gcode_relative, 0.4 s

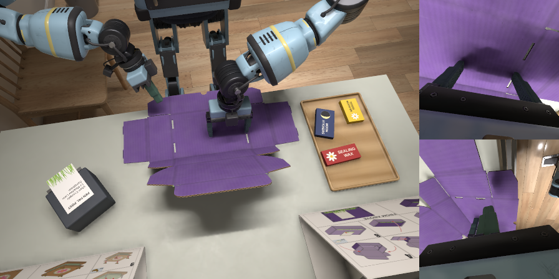R 329 -137 74, 36 33 -87, -93 2 -37, 0. L 443 58 17, 17 -2 -99, 3 100 -2, 100. Base. Camera 820 -48 784, -42 5 -91, 16 99 -2

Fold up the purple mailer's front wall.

T1 G91 G1 X-57.4 Y66.4 Z-32.1 A0.0 B-7.5 C-0.6 S0.0
T2 G91 G1 X-0.1 Y-0.7 Z-6.5 A0.3 B0.0 C0.0 S99.7
